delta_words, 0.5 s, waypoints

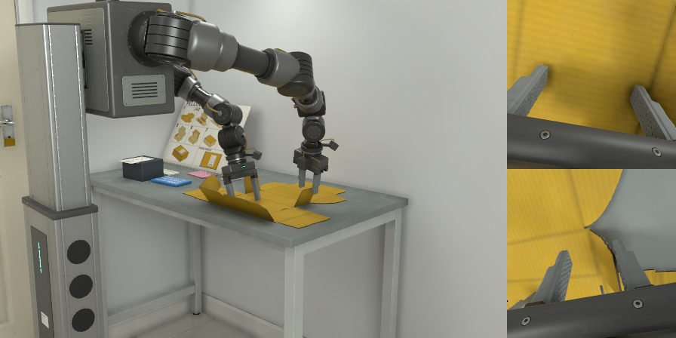R 178 462 1885, -4 97 25, 66 21 -72, 48. L -27 508 1897, 21 95 -23, -73 0 -68, 96. Base. Camera 525, 0 21 98, 100 0 0

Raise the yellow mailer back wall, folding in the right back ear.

R right 2 down 1 away 1 tipaway 0 close 6 L left 1 down 12 tipaway 0 open 1 B500500500
